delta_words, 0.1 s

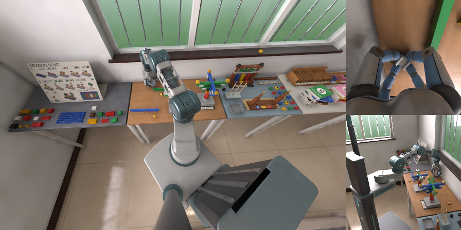R -193 773 747, 0 100 1, -65 1 -76, 25, tips 0 -23 156, 21 0 156, 0 21 155, -23 0 156. Base. Head -36 61. Camera 1530, 0 88 48, 100 0 0

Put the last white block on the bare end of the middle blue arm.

R up 12 near 4 tipaway 0 close 16t500504498i492500497m500492497r508500496 B500500500
